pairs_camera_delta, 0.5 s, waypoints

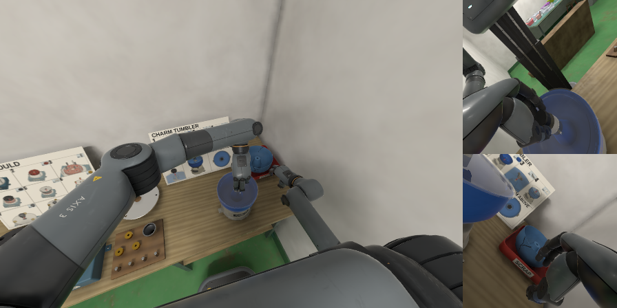R 221 124 761, 1 39 92, -40 -84 36, 46, tips 17 15 123, 26 78 124, 6 78 124, -13 40 67. L 25 117 630, 1 67 74, -10 -74 67, 26, tips 17 -25 124, 25 -68 125, 6 -67 125, -14 -43 56. Base. Head -14 49. Camera 770, 0 -66 -75

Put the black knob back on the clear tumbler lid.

R: position x=+0 y=+0 z=+0 grip=+1 thumb thumb_x=+0 thumb_y=+0 thumb_z=+0 index index_x=+0 index_y=+0 index_z=+0 middle middle_x=+0 middle_y=-1 middle_z=+0 ring ring_x=+0 ring_y=+0 ring_z=-1 | L: position x=+1 y=-4 z=-4 rotation rx=+0.1 ry=+1.8 rz=+2.8 grip=-15 thumb thumb_x=+0 thumb_y=-12 thumb_z=-3 index index_x=-1 index_y=+9 index_z=-2 middle middle_x=+0 middle_y=+5 middle_z=-2 ring ring_x=+0 ring_y=+0 ring_z=+0 | base forward=+0 left=+0 turn_left=+0.0
